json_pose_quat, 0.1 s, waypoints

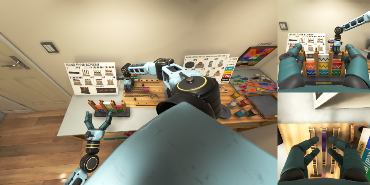R 523 -382 79, 5 5 -100, 66 -75 0, 22, tips 18 -19 131, 19 19 131, -19 19 131, -19 -19 131. L 398 -54 249, 65 -75 9, -75 -66 0, 110, tips 19 63 131, 19 -63 131, -19 -63 131, -19 63 131. Base. Head -49 55. Camera 101 -55 760, 37 -43 -82, -75 -66 0
{"right": {"position": [0.523, -0.382, 0.079], "rotation": [0.014, -0.936, -0.350, -0.033], "gripper": 0.022, "thumb": [0.018, -0.019, 0.131], "index": [0.019, 0.019, 0.131], "middle": [-0.019, 0.019, 0.131], "ring": [-0.019, -0.019, 0.131]}, "left": {"position": [0.398, -0.054, 0.249], "rotation": [0.305, 0.615, -0.281, 0.670], "gripper": 0.110, "thumb": [0.019, 0.063, 0.131], "index": [0.019, -0.063, 0.131], "middle": [-0.019, -0.063, 0.131], "ring": [-0.019, 0.063, 0.131]}, "base": [0.000, 0.000, 0.000], "head": [-0.847, 0.966]}

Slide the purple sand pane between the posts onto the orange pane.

{"right": {"position": [0.523, -0.383, 0.057], "rotation": [0.013, -0.935, -0.352, -0.033], "thumb": [0.018, -0.020, 0.130], "index": [0.019, 0.019, 0.130], "ring": [-0.019, -0.020, 0.131]}, "left": {"rotation": [0.307, 0.617, -0.281, 0.668]}, "base": [0.000, -0.001, 0.001], "head": [-0.841, 0.957]}
